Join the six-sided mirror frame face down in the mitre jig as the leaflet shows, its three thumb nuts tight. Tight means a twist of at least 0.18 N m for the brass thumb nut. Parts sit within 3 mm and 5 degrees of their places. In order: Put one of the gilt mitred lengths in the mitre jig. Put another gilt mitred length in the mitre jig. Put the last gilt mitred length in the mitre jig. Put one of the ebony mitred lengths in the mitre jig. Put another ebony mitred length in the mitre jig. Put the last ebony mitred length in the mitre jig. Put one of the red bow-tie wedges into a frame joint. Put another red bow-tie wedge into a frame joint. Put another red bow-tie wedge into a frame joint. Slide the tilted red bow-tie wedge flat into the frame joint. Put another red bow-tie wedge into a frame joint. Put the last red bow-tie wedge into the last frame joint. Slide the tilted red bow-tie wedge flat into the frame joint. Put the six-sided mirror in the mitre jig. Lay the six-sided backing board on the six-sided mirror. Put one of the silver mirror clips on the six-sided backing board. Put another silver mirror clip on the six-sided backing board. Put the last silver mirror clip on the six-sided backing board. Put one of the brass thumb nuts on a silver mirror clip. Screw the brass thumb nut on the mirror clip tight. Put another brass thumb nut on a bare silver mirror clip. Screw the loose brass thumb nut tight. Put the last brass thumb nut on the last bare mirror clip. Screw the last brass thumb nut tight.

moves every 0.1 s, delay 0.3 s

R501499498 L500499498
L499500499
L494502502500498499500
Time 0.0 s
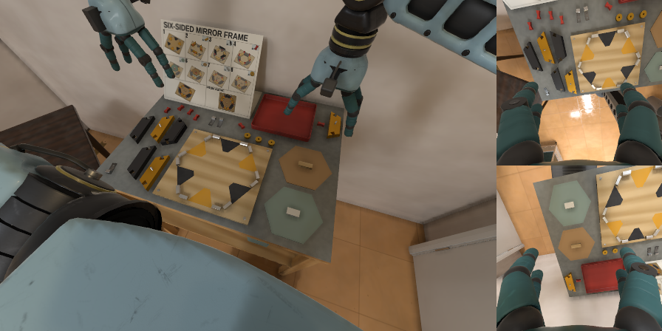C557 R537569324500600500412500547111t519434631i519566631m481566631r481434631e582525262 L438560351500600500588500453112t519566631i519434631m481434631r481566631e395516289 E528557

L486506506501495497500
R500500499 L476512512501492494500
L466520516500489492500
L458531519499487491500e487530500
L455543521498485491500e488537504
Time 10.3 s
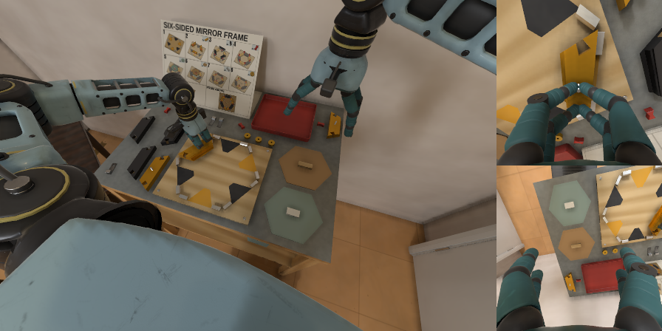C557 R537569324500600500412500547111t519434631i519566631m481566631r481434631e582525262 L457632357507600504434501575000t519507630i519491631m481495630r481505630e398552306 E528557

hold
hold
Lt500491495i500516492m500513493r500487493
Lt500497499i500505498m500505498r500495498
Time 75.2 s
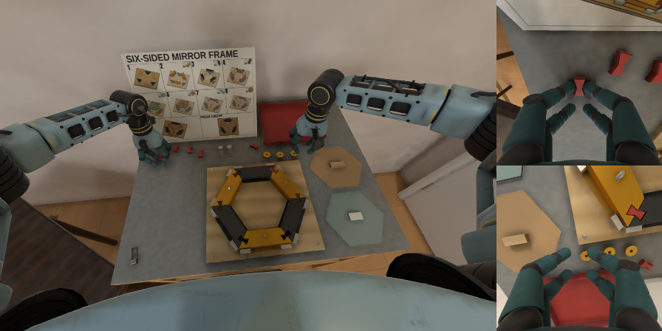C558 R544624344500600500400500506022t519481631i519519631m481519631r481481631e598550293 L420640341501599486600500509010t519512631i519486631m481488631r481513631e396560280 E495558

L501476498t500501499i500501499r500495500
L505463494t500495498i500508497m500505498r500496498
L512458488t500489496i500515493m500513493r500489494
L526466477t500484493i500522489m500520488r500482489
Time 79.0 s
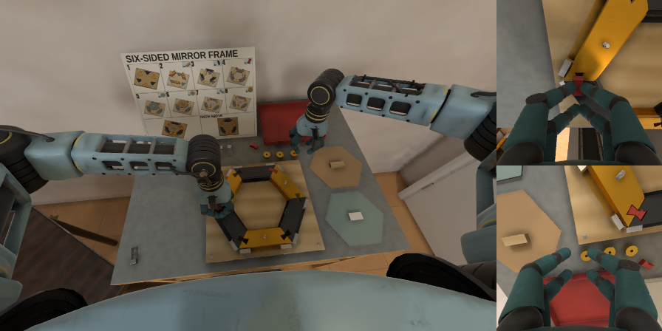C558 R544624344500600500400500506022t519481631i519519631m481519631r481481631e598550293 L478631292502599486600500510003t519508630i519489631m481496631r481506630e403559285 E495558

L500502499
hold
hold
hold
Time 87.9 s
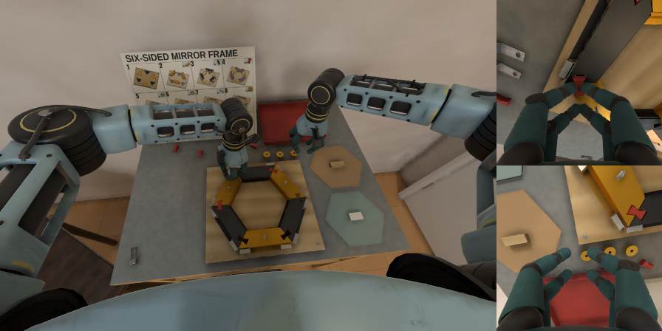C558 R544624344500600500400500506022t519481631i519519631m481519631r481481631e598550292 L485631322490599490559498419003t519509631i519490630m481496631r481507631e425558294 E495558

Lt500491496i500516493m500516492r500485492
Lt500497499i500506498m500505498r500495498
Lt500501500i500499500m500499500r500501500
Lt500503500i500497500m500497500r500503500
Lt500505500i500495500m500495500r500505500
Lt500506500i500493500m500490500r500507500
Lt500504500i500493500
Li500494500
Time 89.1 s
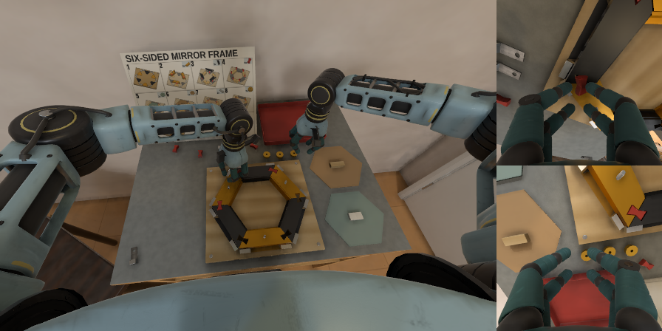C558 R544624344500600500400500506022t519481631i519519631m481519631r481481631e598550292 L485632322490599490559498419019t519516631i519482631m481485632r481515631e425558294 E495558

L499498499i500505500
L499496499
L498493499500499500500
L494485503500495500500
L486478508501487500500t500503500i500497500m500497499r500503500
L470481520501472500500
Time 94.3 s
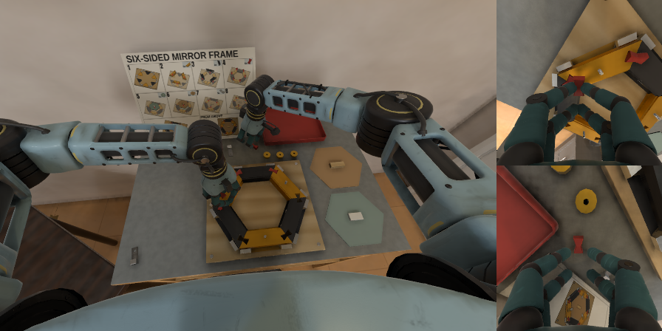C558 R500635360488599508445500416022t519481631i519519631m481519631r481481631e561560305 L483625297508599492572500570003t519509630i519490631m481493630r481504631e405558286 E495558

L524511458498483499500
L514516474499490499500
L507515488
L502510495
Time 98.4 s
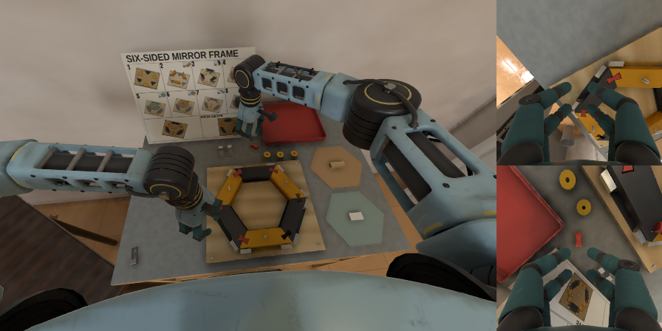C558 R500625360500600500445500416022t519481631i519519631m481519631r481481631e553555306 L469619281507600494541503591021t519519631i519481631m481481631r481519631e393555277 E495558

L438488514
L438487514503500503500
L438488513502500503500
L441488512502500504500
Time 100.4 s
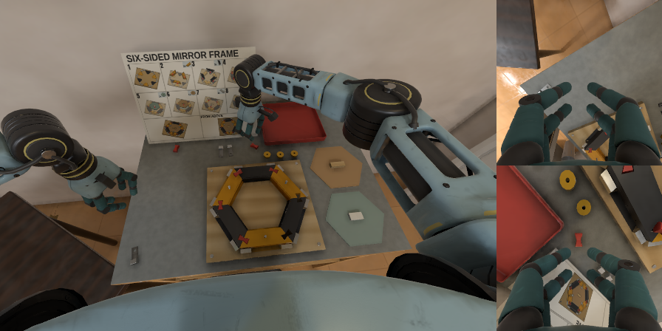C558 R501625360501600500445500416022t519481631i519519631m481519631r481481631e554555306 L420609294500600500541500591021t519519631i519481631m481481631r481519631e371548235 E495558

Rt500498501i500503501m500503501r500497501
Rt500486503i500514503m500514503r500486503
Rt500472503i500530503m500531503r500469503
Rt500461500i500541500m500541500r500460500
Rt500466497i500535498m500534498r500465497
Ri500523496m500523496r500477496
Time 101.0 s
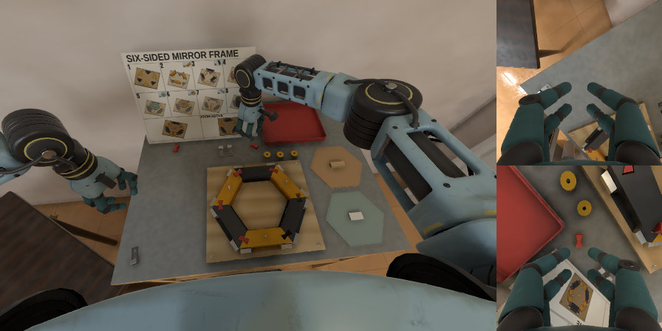C558 R501625360501600500445500416028t519478633i519522632m481522632r481478632e554555306 L420609294500600500541500591021t519519631i519481631m481481631r481519631e371548235 E495558

hold
Rt500497499
hold
R498499491501503501500t500511500i500489500m500488500r500511500
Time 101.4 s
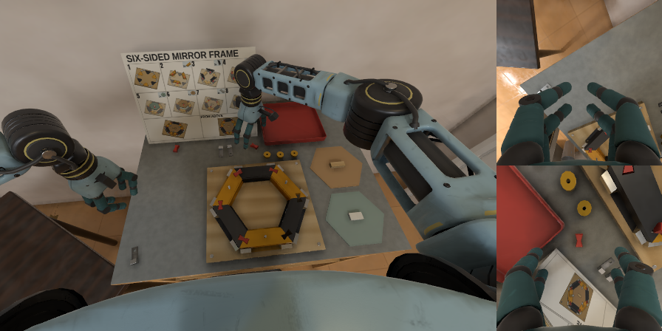C558 R501625360501600500445500416108t519437632i519561633m481561633r481439633e554555306 L420609294500600500541500591021t519519631i519481631m481481631r481519631e371548235 E495558

R492499478503507502500i500488500e515494501
R485499461505512504500t500511500i500489500m500488500r500511500e524492501
R478499446506517506500t500510499i500490499m500489499r500510499e526493500 L501499499
R475501436506520508500t500510499i500489499m500489498r500510499e524496499
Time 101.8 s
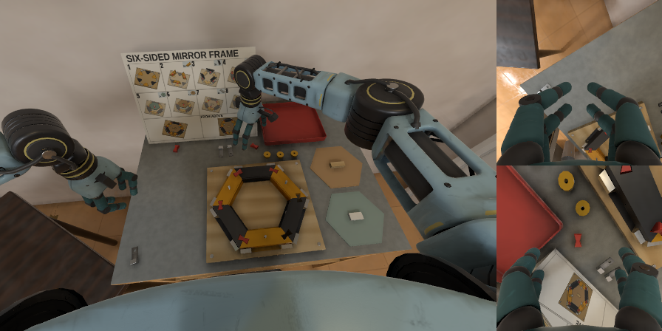C558 R500625359500600501443501418104t519440632i519561632m481561632r481439632e554555306 L420609294500600500541500591021t519519631i519481631m481481631r481519631e371548235 E495558

R473503433506521509500t500511495i500489495m500489493r500510497e516498499
R478510442504518508500t500513487i500488488m500486486r500511489
R485519460502512506500t500516482i500483482m500484483r500515484
R492522478501507503500t500513485i500485485m500486486r500515484
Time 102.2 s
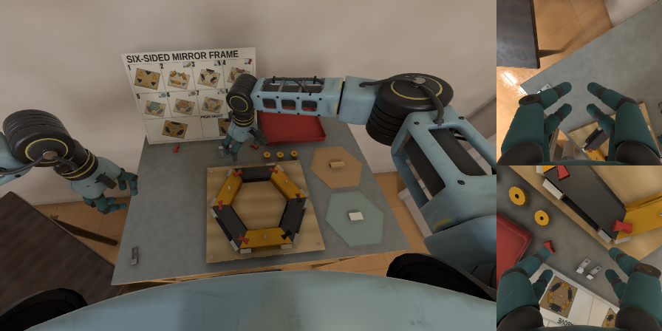C558 R492625342495599510428503430078t519453631i519548631m481546630r481452631e563553306 L420609294500600500541500591021t519519631i519481631m481481631r481519631e371548235 E495558

R497515490t500509490i500489488m500490490r500512487
Rt500504496i500496495m500496495r500505494
Rt500502498i500498497m500498497r500503496
Ri500499500m500499500r500501500
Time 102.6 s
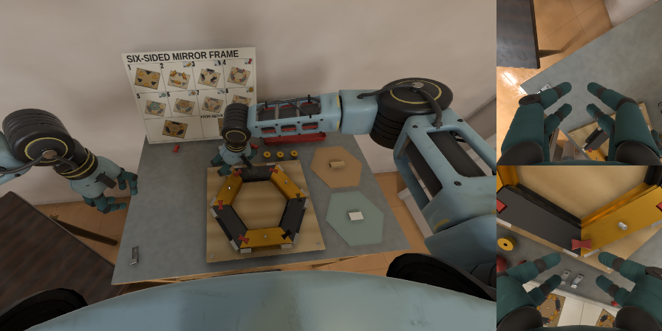C558 R487631330490598515419501441042t519471613i519530615m481529614r481469616e565555306 L420609294500600500541500591021t519519631i519481631m481481631r481519631e371548235 E495558

Rt500503499i500496499m500496499r500504499
Rt500501500i500499500m500499500r500501500
Rt500502499i500497498m500497498r500503498
Rt500499500i500501499m500502500r500500499
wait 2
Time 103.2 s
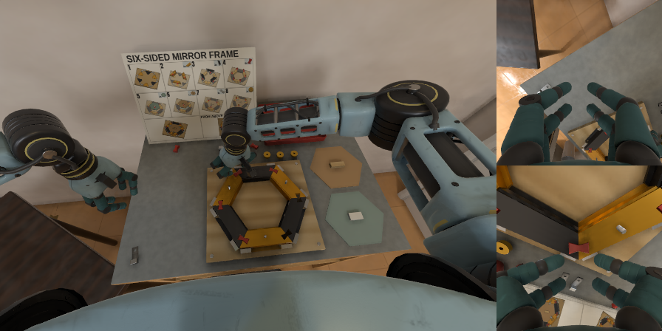C558 R487632329490598514419500442033t519475610i519525611m481524610r481475611e564556306 L420609294500600500541500591021t519519631i519481631m481481631r481519631e371548235 E495558

Rm500501500
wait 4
R501504500
R501508500500499500500
R501511500
R501510499
R501509499
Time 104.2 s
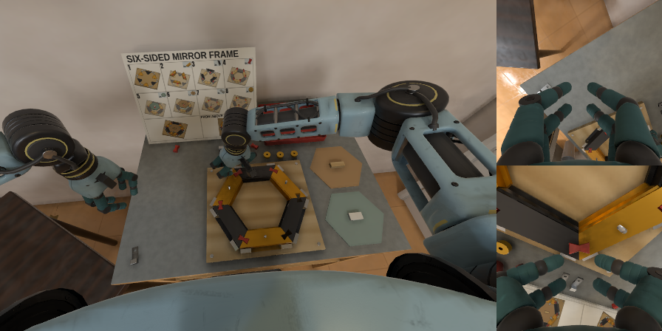C558 R487633329490598514419500442035t519475610i519526610m481526610r481475611e564556306 L420609294500600500541500591021t519519631i519481631m481481631r481519631e371548235 E495558

R501507499
R501504499
hold
hold
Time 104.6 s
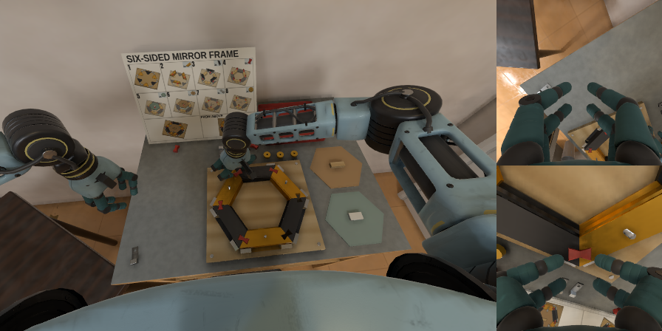C558 R487636329490599514419500441035t519475610i519526610m481526610r481475611e564558306 L420609294500600500541500591021t519519631i519481631m481481631r481519631e371548235 E495558

R501500499
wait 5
R501501499i500501501
Rt500504499i500496499m500496499r500503498
R501500499
Rt500504499r500503499
Rt500505500i500495500m500494500r500505500
Rm500495500r500505500
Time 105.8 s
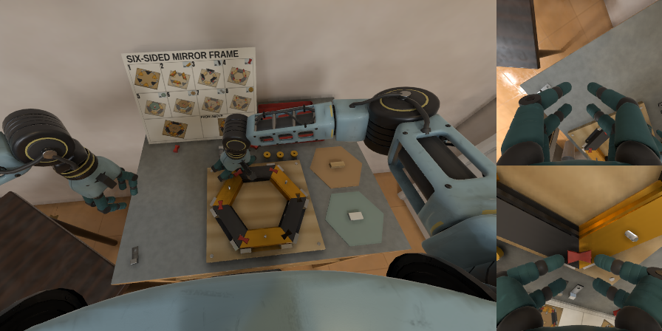C558 R487637329490599514419500441032t519476610i519525610m481525610r481475610e563558306 L420609294500600500541500591021t519519631i519481631m481481631r481519631e371548235 E495558

Rt500501499i500497499m500497498r500502499
R501500499t500502498i500495497m500497497r500503497
Rt500503497i500493496m500496497r500504497
Ri500494496
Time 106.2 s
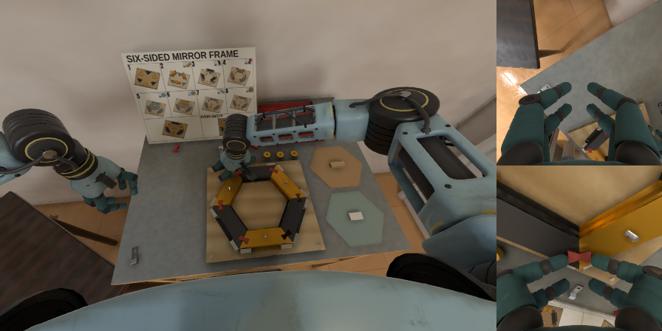C558 R487637329490599514419500441024t519480610i519521610m481519609r481480609e563558306 L420609294500600500541500591021t519519631i519481631m481481631r481519631e371548235 E495558

R501500499t500505497i500493496m500496498r500504498
Rt500505498
R501501499i500493497
Rm500499500r500501500
R501501500
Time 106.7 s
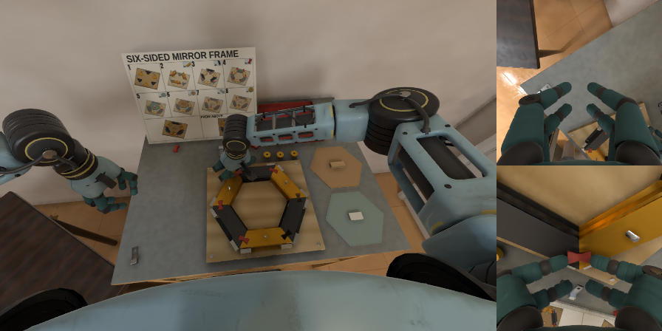C558 R487637329490598514419500441023t519480608i519520608m481515606r481484606e563559306 L420609294500600500541500591021t519519631i519481631m481481631r481519631e371548235 E495558

hold
Rt500504499i500494498m500501501r500499501
hold
Rt500503499i500495498
Rm500501501r500499501
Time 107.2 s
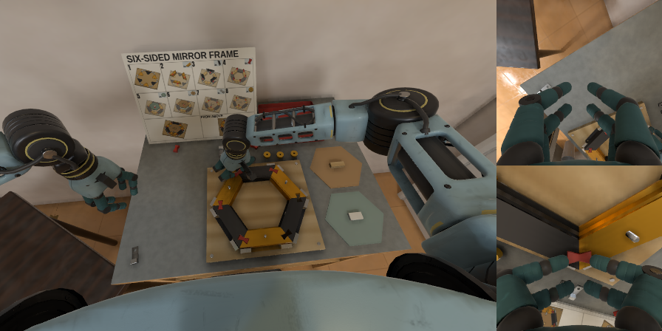C558 R487637329490599514419500441023t519481608i519520608m481513606r481486606e563559306 L420609294500600500541500591021t519519631i519481631m481481631r481519631e371548235 E495558

R501500499r500499501
Rm500501501
Ri500496498
Rm500501500r500499500
R501501499
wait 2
R501500499i500495498
R501499500m500499500r500501500
R501498500
R501497499
R501496499
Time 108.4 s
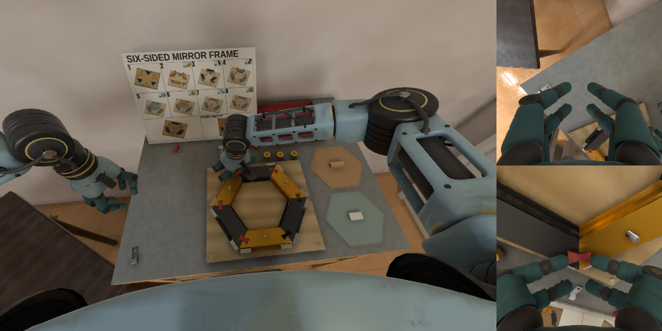C558 R487637329490599514419500441023t519481609i519520609m481515607r481484607e563559306 L420609294500600500541500591021t519519631i519481631m481481631r481519631e371548235 E495558

R501496499
R501495499
R501495499
R504496499m500501500r500499500
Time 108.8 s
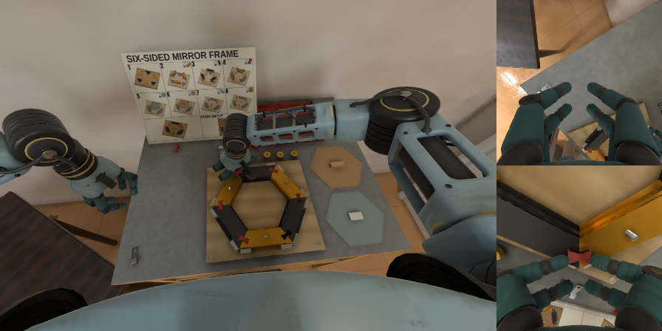C558 R487637329490598514419500441023t519481609i519520609m481515607r481485607e564558306 L420609294500600500541500591021t519519631i519481631m481481631r481519631e371548235 E495558

R508497500i500495498
R512499500
R515499501
R517500501
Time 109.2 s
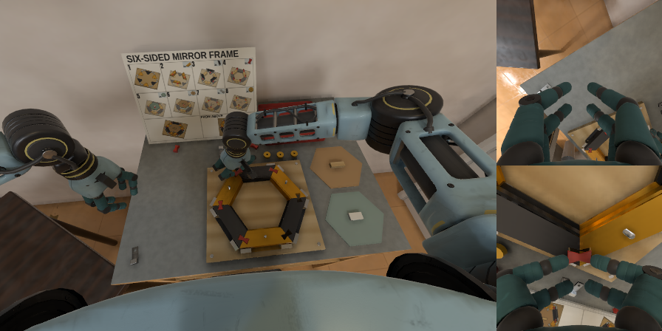C558 R487635329490598514419500441023t519481609i519520609m481515607r481484607e564558306 L420609294500600500541500591021t519519631i519481631m481481631r481519631e371548235 E495558

R517500501
R514500500
R510500500
R505501500i500494497
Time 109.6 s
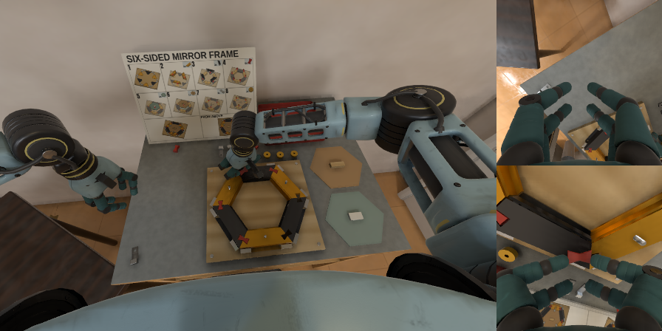C558 R492635330490598514419500441023t519481609i519520609m481515607r481484607e568557305 L420609294500600500541500591021t519519631i519481631m481481631r481519631e371548235 E495558

R503502499
R502503499
R501503499
hold
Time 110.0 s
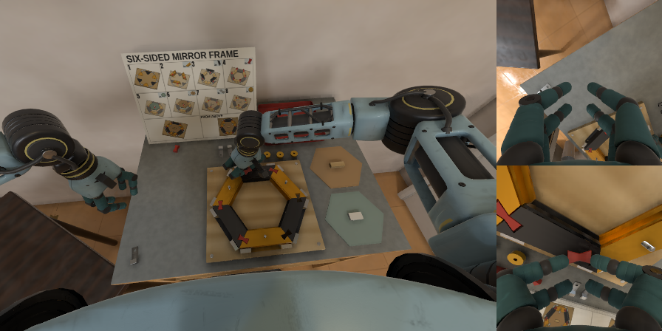C558 R495635330490598514419500441023t519481609i519520609m481515607r481484607e571557305 L419609294500600500541500591021t519519631i519481631m481481631r481519631e371548235 E495558

hold
hold
Rt500502499i500497499
Rt500501500i500500501
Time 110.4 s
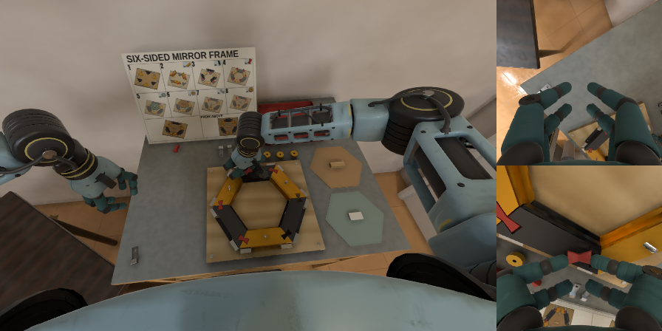C558 R495636330490599514419500441023t519481609i519520609m481515607r481484607e571558305 L420609294500600500541500591021t519519631i519481631m481481631r481519631e371548235 E495558

Rt500498500i500502500m500502500r500498500
Rt500496500i500504500m500505500r500495500
Rt500494502i500506502m500509502r500492502
Rt500494502
Rt500497501i500503501m500506502r500495502
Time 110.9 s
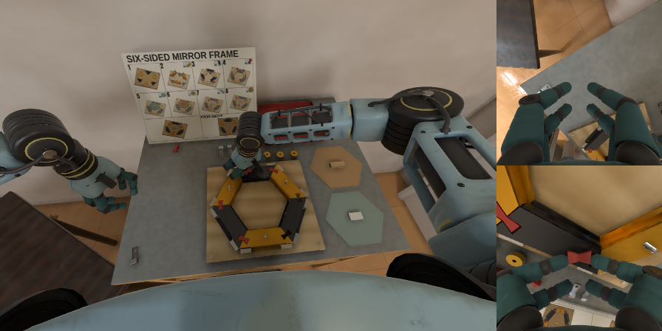C558 R495636330490599514419500441025t519480609i519521609m481516607r481483607e571558305 L420609294500600500541500591021t519519631i519481631m481481631r481519631e371548235 E495558

Rr500497502
Rm500502501
hold
Rm500501501
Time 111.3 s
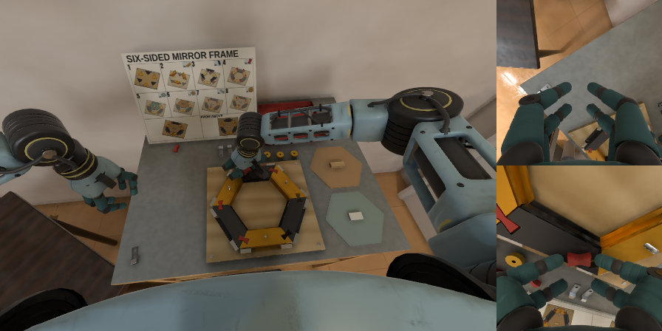C558 R495637330490599514419500441036t519474611i519526611m481524609r481476609e571558305 L420609294500600500541500591021t519519631i519481631m481481631r481519631e371548235 E495558

Rr500499500
R501498499
R501497499
R501493499
R501489499
R501486499
R501485499
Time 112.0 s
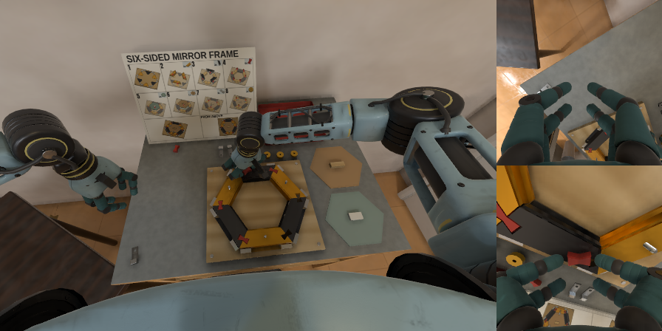C558 R495636330490598514419500441036t519474610i519526610m481526610r481474610e571557305 L420609294500600500541500591021t519519631i519481631m481481631r481519631e371548235 E495558

R501487499
hold
R501496499
R501498499
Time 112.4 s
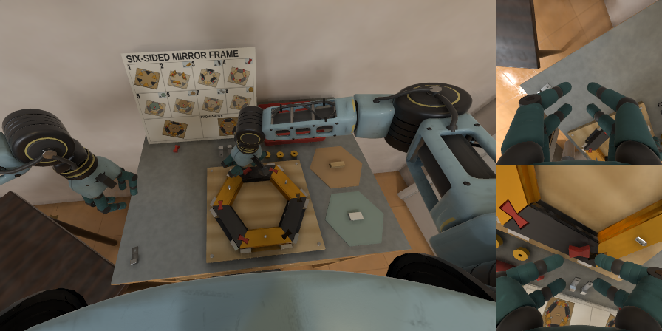C558 R495631330490598514419500441036t519474610i519526610m481526610r481474610e572556305 L420609294500600500541500591021t519519631i519481631m481481631r481519631e371548235 E495558

hold
hold
hold
Rt500498502i500502502m500502502r500498502
Rt500490512i500510512m500510512r500490512
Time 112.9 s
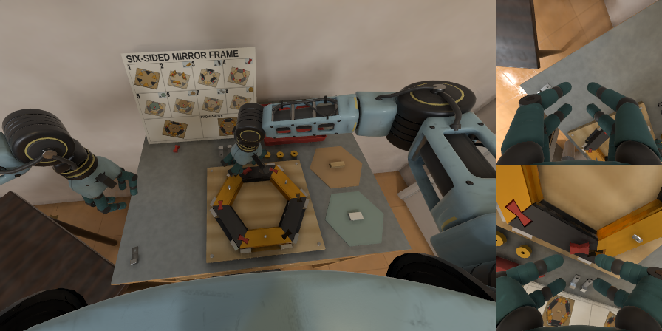C558 R495630330490598514419500441036t519474610i519526610m481526610r481474610e572555305 L420609294500600500541500591021t519519631i519481631m481481631r481519631e371548235 E495558

Rt500477519i500525520m500525520r500475520
Rt500469518i500534518m500534518r500466518
Rt500471510i500530511m500530511r500470511
Ri500517504m500517504r500483504
Rt500492499i500509500m500509500r500491500
hold
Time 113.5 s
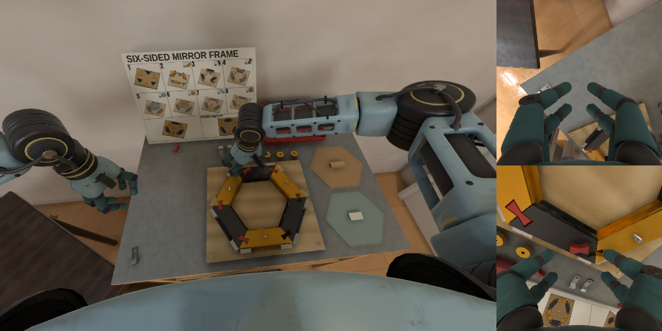C558 R495630330490598514419500441077t519453629i519546628m481546628r481454628e572555305 L420609294500600500541500591021t519519631i519481631m481481631r481519631e371548235 E495558

Rt500499500
R501495498500494500500t500511500i500489500m500488500r500512500
R501487497499484499500t500513500i500488500m500488500
R501484495499469497500i500489500m500489500r500512500e501488501
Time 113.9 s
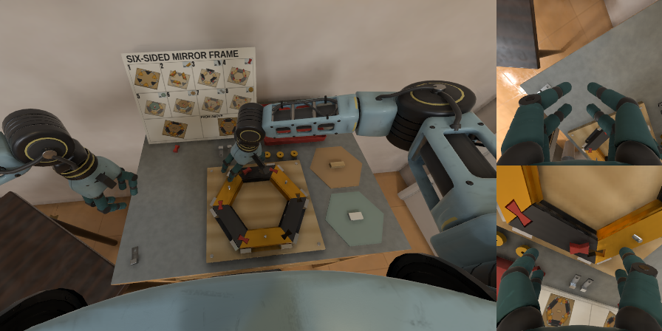C558 R495630330490598514419500441111t519435631i519565631m481565631r481435631e572555305 L420609294500600500541500591021t519519631i519481631m481481631r481519631e371548235 E495558

R500486493498454496500t500511499i500490499m500490499r500510499e500488501
R500492492498444496500t500512500i500489500m500489500r500511500
R500496491498439497500t500513501i500489500m500489500r500511500
R500498491498437499500t500513500i500488500m500488500r500512500
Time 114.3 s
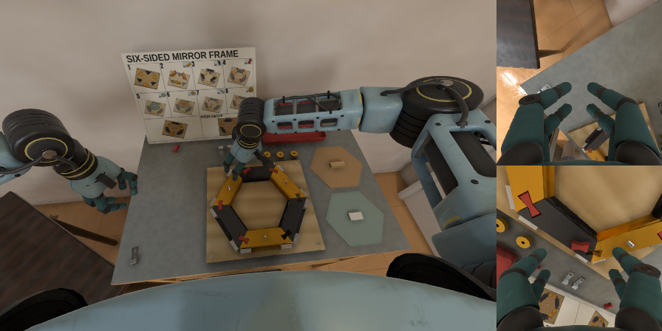C558 R495626329489599511435501424090t519447631i519554631m481553631r481447631e573553305 L420609294500600500541500591021t519519631i519481631m481481631r481519631e371548235 E495558

R500500491499436500500t500512500i500489500m500489500r500511500
R500503492499440502500t500512500i500489500m500489500r500511500e495503501
R500506492499448503500t500512500i500488500m500488500r500512500
R500507494499463503500t500512500i500488500m500488500r500512500
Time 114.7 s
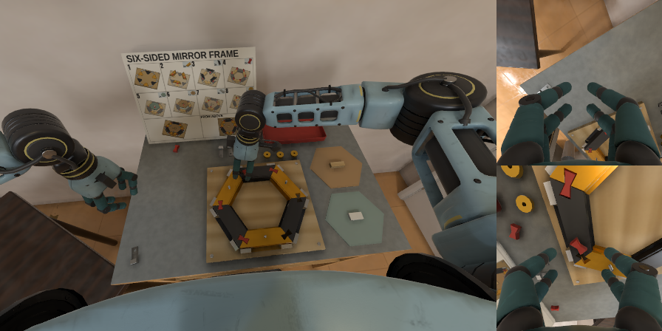C558 R495625326489599500501500400062t519463631i519541631m481541631r481460631e573551305 L420609294500600500541500591021t519519631i519481631m481481631r481519631e371548235 E495558

R501505496500479502500t500512500i500488500m500488500r500512500
Rt500505500i500487500m500487500r500513500
Rt500505500i500492500m500494500r500506500
R501500499500500500500i500494500m500494500r500506500
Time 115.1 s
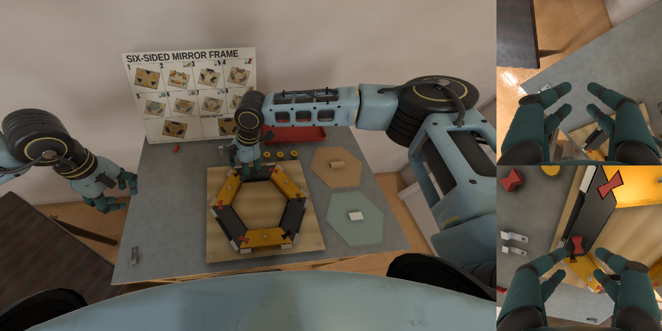C558 R494627323488599492555500416035t519477631i519528632m481528631r481472631e572553305 L420609294500600500541500591021t519519631i519481631m481481631r481519631e371548235 E495558

Rt500503499i500497499m500496499r500504499
Rt500506498i500492497m500491497r500509497
Rt500501500i500498500m500498500r500502500
hold
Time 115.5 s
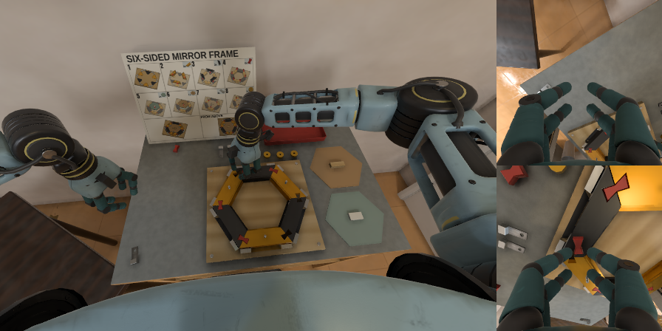C558 R494627323488599492558500419019t519483631i519519631m481519631r481482631e572553305 L420609294500600500541500591021t519519631i519481631m481481631r481519631e371548235 E495558

Rt500497501
hold
Rt500499500r500499500
hold
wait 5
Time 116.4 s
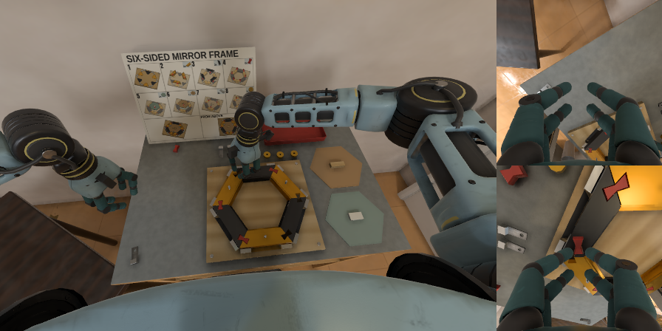C558 R494627323488599492558500419016t519484631i519516631m481516631r481484631e571554305 L420609294500600500541500591021t519519631i519481631m481481631r481519631e371548235 E495558

R501502500
R501505500500499500500
R501508500
R501509499
R501509499
R501507499t500505500i500494500m500495500r500505500
R501505499
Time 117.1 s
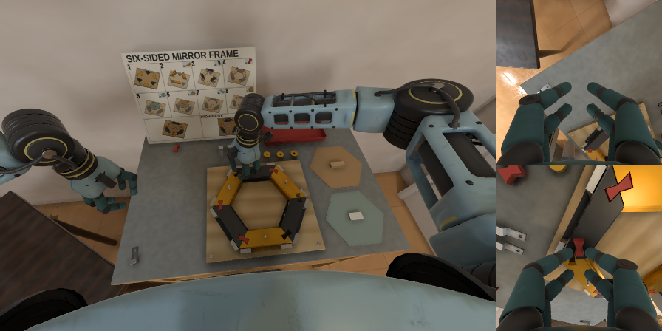C558 R494629324488599491559500419016t519484631i519516631m481516631r481484631e571554305 L420609294500600500541500591021t519519631i519481631m481481631r481519631e371548235 E495558

R501504499t500505500i500494500m500494500r500505500
Rt500505500i500494500m500494500r500505500
Rt501500500i500499500m500494500r500505500
Rt500499500m500494500r500505500
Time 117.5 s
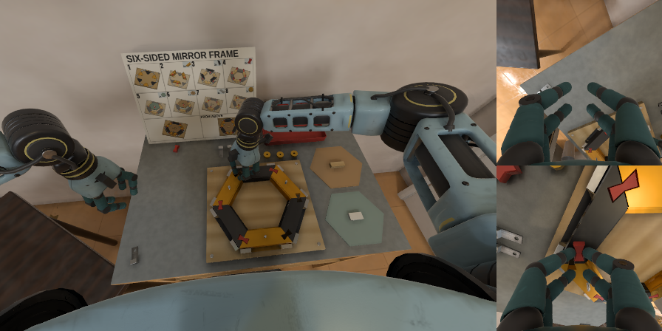C558 R494632324488599491559500419008t519488631i519512631m481512631r481488631e571556305 L420609294500600500541500591021t519519631i519481631m481481631r481519631e371548235 E495558

R499501499r500505500
R493498498t500507498i500491497m500493497r500506497
R487495496t500512495i500483492m500486492r500513492
R482495495t500516493i500477489m500480488r500519489
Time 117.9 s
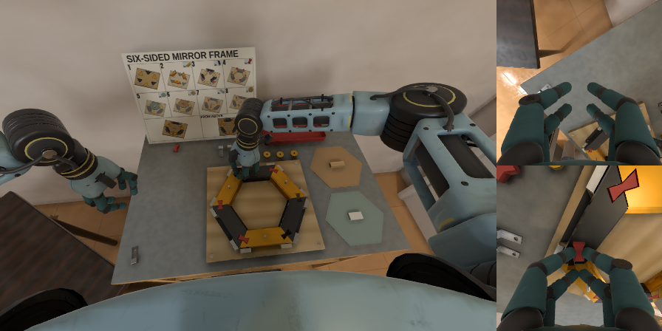C558 R494632324489599492559500419007t519488631i519511632m481507632r481492631e570556305 L419609294500600500541500591021t519519631i519481631m481481631r481519631e371548235 E495558

R482496494
R487498495i500478489m500482489r500518490
R493499497
hold
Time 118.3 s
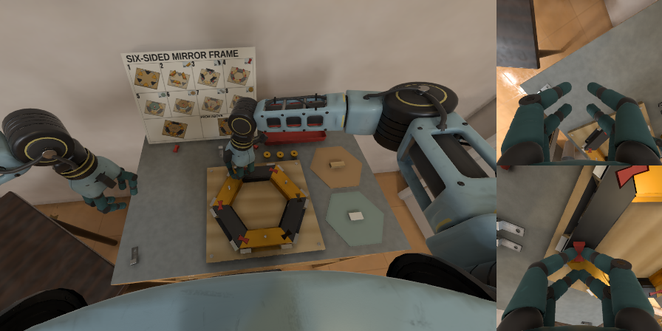C558 R490631323489599491559500419003t519490631i519510631m481504630r481494630e567556305 L420609294500600500541500591021t519519631i519481631m481481631r481519631e371548235 E495558

R500500499
hold
hold
R500499499
hold
